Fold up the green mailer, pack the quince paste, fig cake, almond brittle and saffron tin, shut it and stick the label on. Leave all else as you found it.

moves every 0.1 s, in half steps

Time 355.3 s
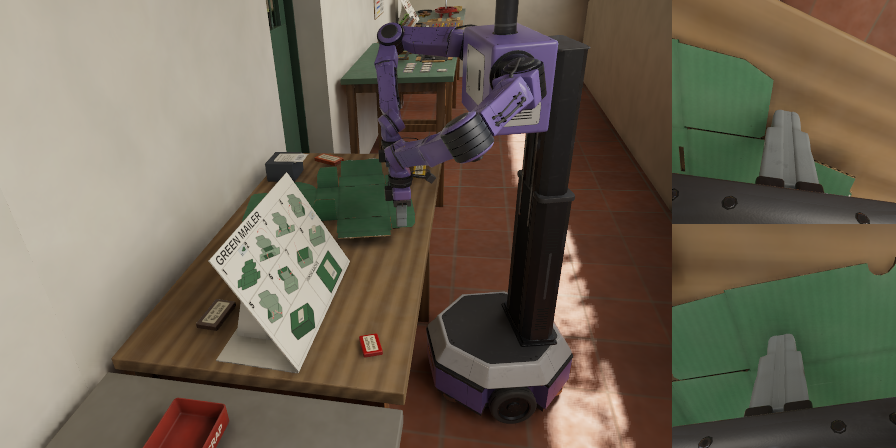C529 R537694663500600500499500400000e544584727 L537694589500600500498500400000e566602519

R516530500e496518496 L506542500
R506520500 L502520506
L502506514
L502504522
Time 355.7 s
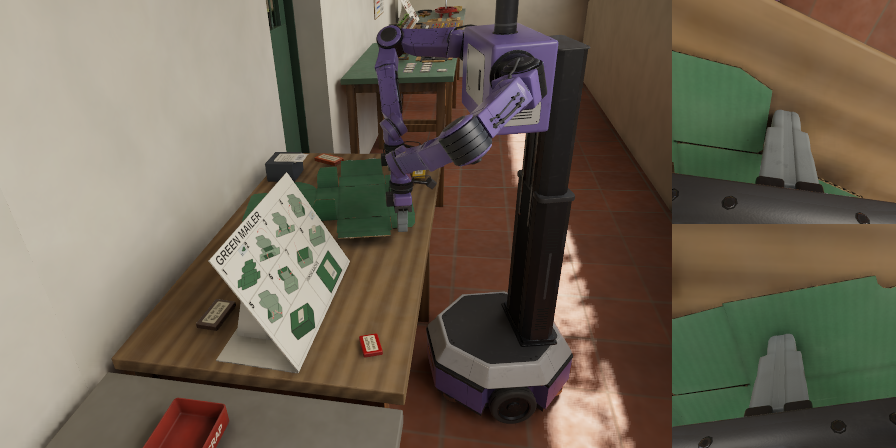C529 R538697663500600500499500400000e543586726 L537698589500600500499500400000e566604520

L502500522
L500496516504500500500
L500488512516500500500
L500478514532500498500
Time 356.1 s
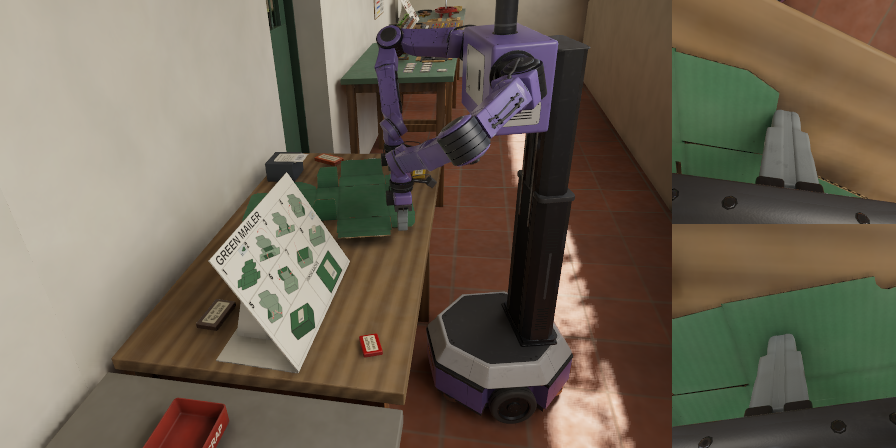C529 R538697663500600500499500400000e543586726 L537697591500600503499503400000e565604521

L500464516544500498500
L500454522550500498500
L500448534552500498500
L500446550552500500500
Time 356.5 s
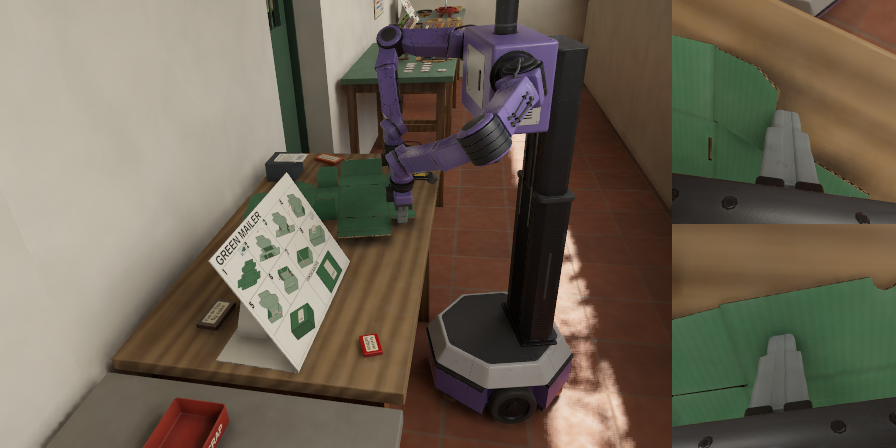C529 R538697664500600501499501400000e543586726 L537690593501596528499528404000e574602513

L502450568548500500500
L502462570538500500500
L498482524514500500500e508502496
L496504464488500500500e514498492
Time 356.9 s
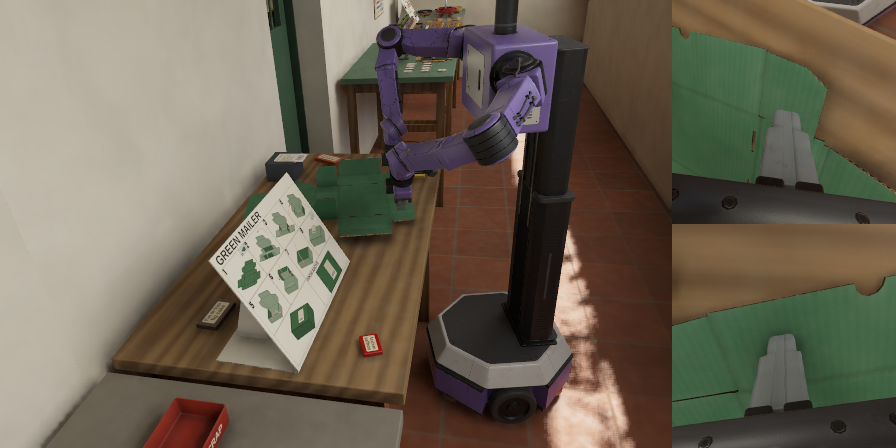C529 R539697663500600500499500400000e543586726 L537685601500590544499544410000e577602512

L496530424468500500500e510498494
L496554420456500502500
L496566444454500502500
L496564474452500502500
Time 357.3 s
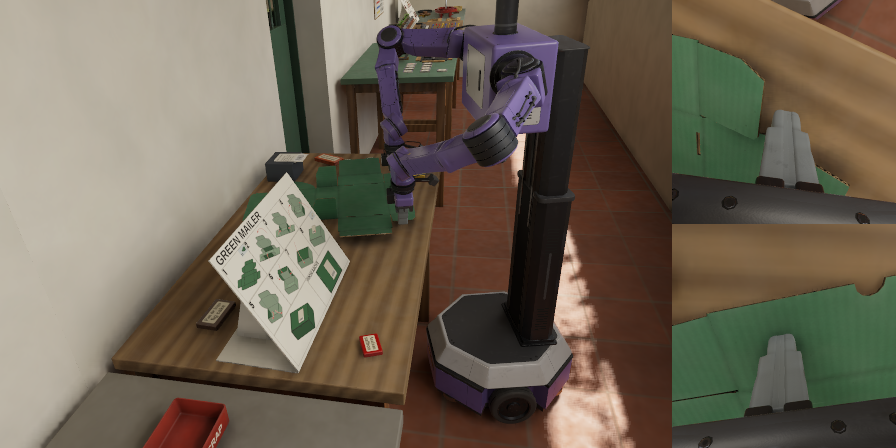C529 R539697663500600500499500400000e543586726 L537693589500597523499523403000e577602512

L498546508454500502500
L498524534460500502500
L500500536484500500500
L500482526512500500500e508502494
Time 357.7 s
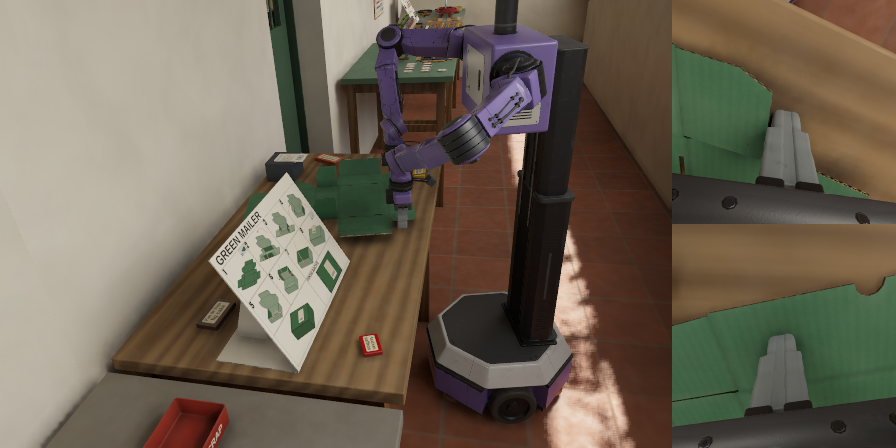C529 R539697663500600500499500400000e543586726 L537697594500600505498505400000e565604521

L500468514534500498500
L500458516546500498500
L500452528550500498500
L500448544550500500500
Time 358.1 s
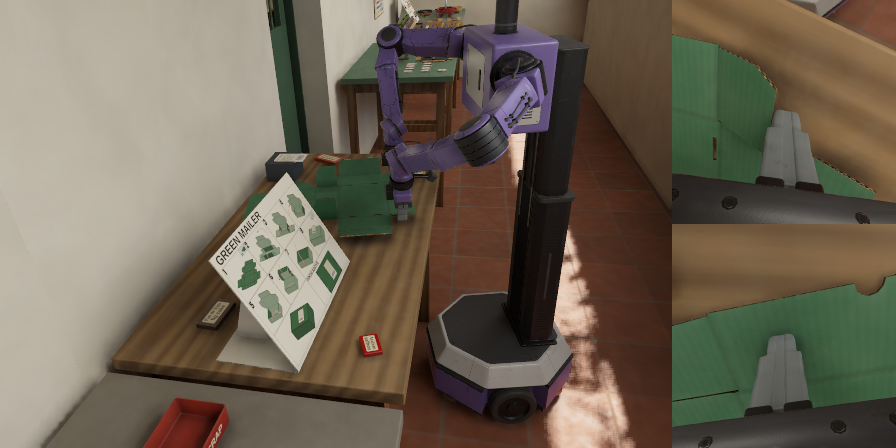C529 R539697663500600500499500400000e543586726 L537690596501596529499529404000e573603515

L500452562546500500500
L500462578540500500500
L500480586520500500500e472518522
L502498588500500500500
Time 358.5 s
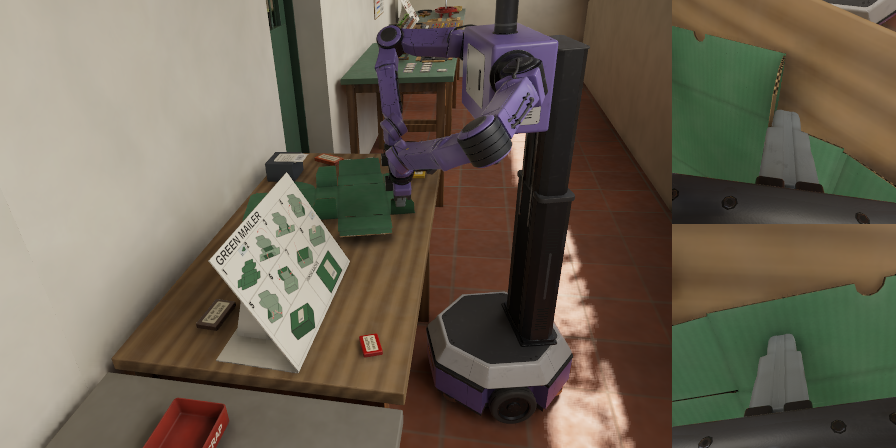C529 R539697663500600500499500400000e543586726 L537684608500589546499546411000e575603513

L502516588478500500500
L502530584464500500500
L500544572456500502500
L500552558456500502500e414518616
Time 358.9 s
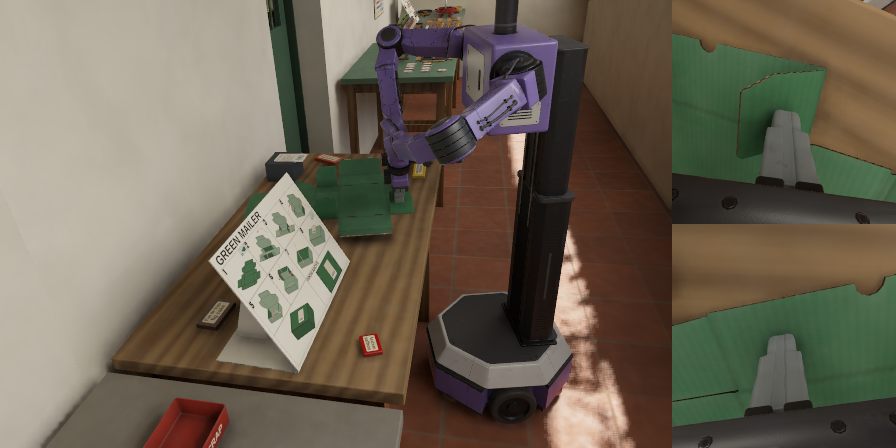C529 R539697663500600500499500400000e543586726 L538689621501596529499529404000e559606527

L500548538466500504500
L500540522480500502500
L500526510
L500510500
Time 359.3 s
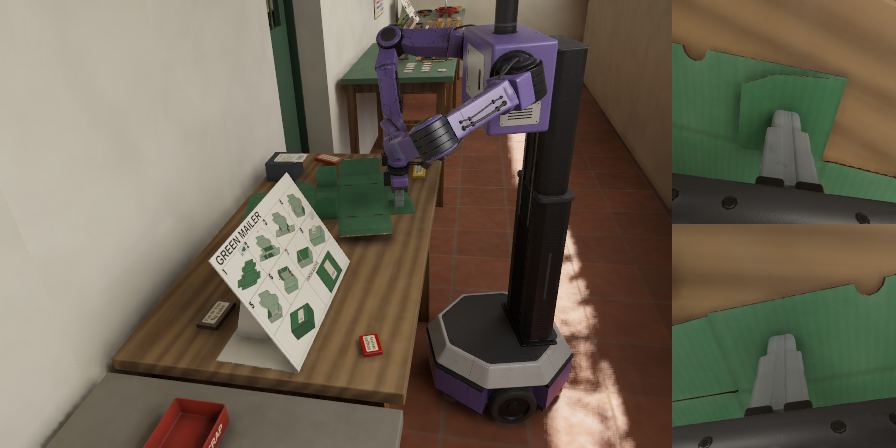C529 R539697663500600500499500400000e543586726 L538695625500599517498517401000e552609539

L498472480506500500500
L498440456514500500500e538470426
L496430420514500500500e560458398
L496436396e576460392
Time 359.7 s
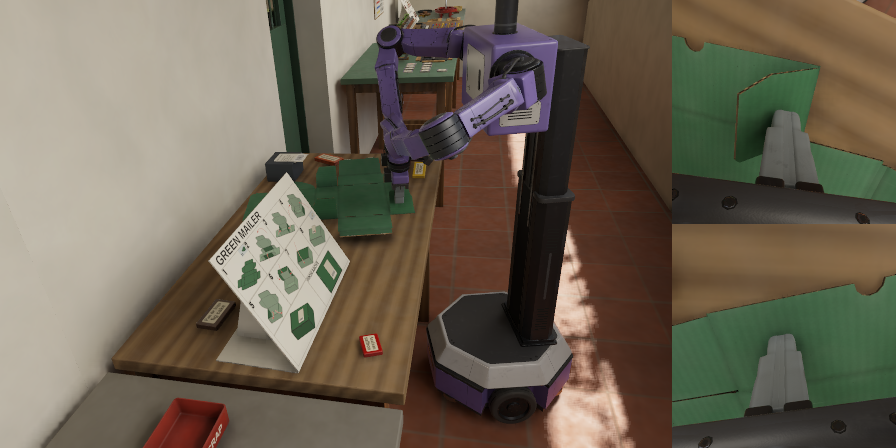C529 R539697663500600500499500400000e543586726 L538687617500597523498523403000e556605531

L500422406e572452408
L506406434e558450432
L506418466
hold
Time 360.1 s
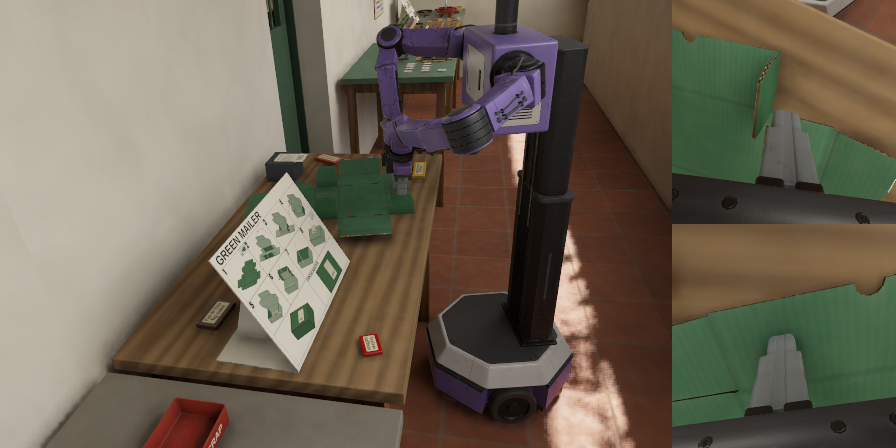C529 R539697663500600500499500400000e543586726 L539674607499597524498524403000e566598518

hold
hold
L500498500
hold
R498486506 L498498520496500500500
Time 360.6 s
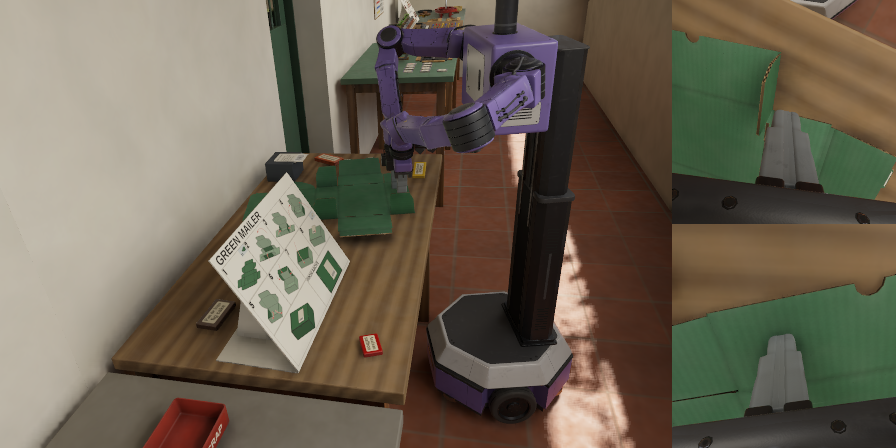C529 R539697663500600500499500400000e543586726 L539673606500597524498524403000e567596518

R498450512 L496498554488498500500
R498430536 L496502584480498500500
R498434570500498500500e550452576 L498510602474496500500e398494628
R500458602e566470596 L500532592472496500500e412506630
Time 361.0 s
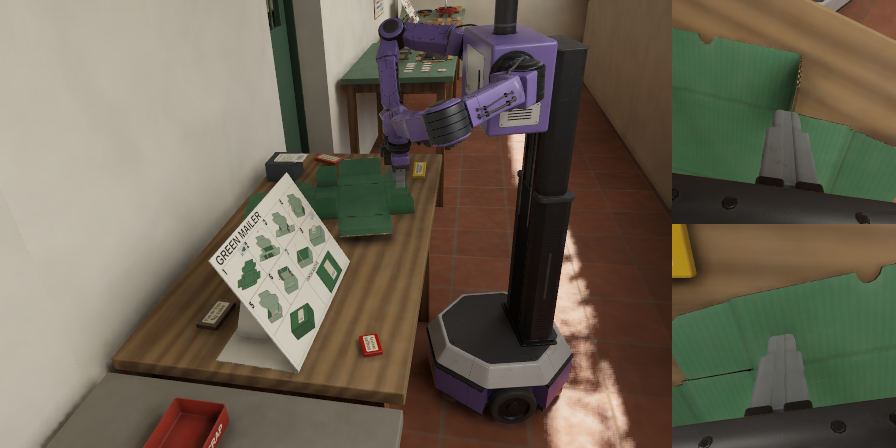C529 R538689668500600500499500400000e547579732 L538673616500599515499515401000e555595530

R500476618e580486604 L502566564472496502500e438524614
R500490624500498500500e588496602 L502594532476498502500e462544588
R500498624e594504596 L500612510484500502500
R500518612e580516574 L500606500
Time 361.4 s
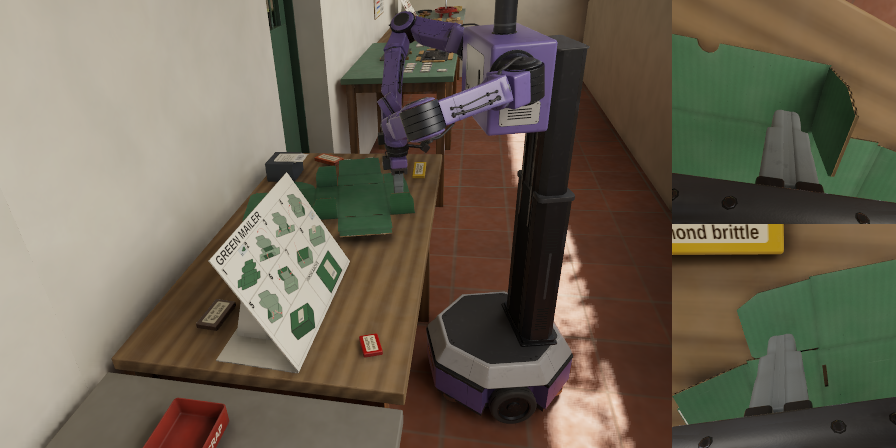C529 R537686687500600499500499400000e560578749 L538686625500600501501501400000e546601546

R500548590e550528546 L500584498
R500570562e514534516 L502556498
R502570534e492532498 L500532500
R500552512e484526490 L500516498500500500500
